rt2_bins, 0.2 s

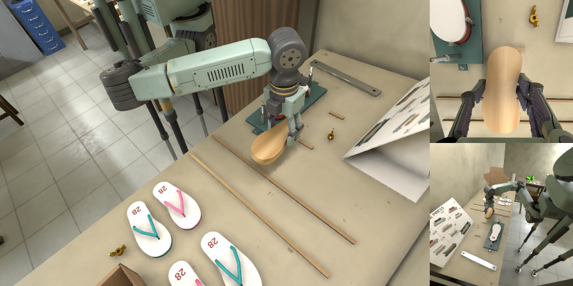R 630 -50 96, 1 0 -100, 100 2 1, 60. Base. Camera 917 -437 632, -57 33 -76, 66 74 -17

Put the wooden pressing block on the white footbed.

0 118 166 129 128 129 126 148 128 128 128
